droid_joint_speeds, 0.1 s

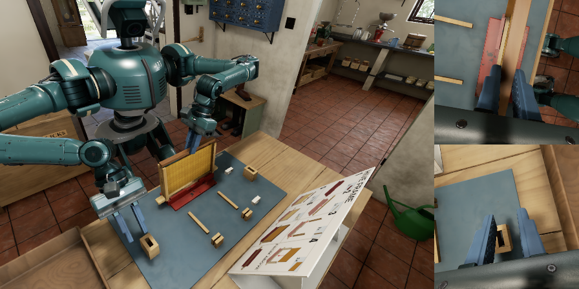R joints 98 69 -103 120 -122 66 64, 504 -307 158, 58 -5 -81, -9 -100 0, 26. L joints 98 23 -89 104 -77 73 -13, 399 -34 207, -2 -34 -94, -100 8 0, 15. Torso joints 349. Base. Camera 811 -415 648, -50 63 -60, 75 66 7

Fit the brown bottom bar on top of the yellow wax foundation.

[0.00, -0.01, 0.00, -0.01, 0.00, 0.00, 0.00, 0.77, -0.11, 0.00, -0.02, -0.07, 0.03, -0.03, -0.09, 1.00, 0.000, 0.000, 0.000, 0.00]
